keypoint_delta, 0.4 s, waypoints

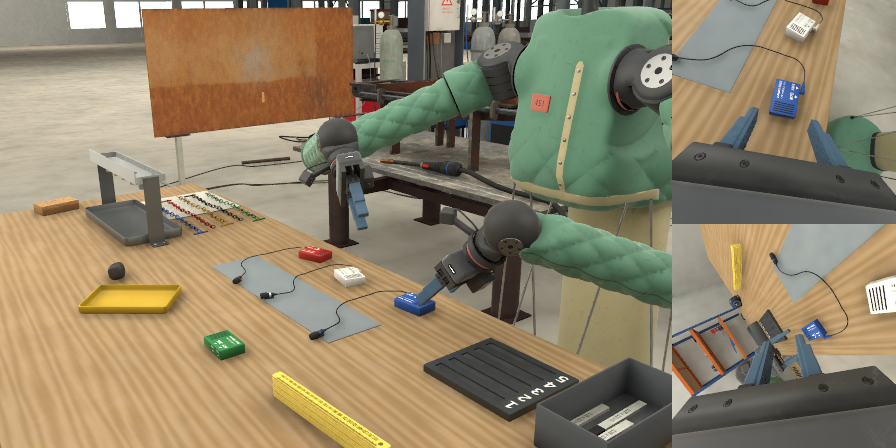R 42 361 1218, 21 60 -77, -2 79 61, 32. L 175 467 1101, -46 73 52, 75 0 66, 70. Camera 1369, -1 29 96, 100 2 0

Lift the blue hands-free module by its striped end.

R500500500 L479532522495501493508501506
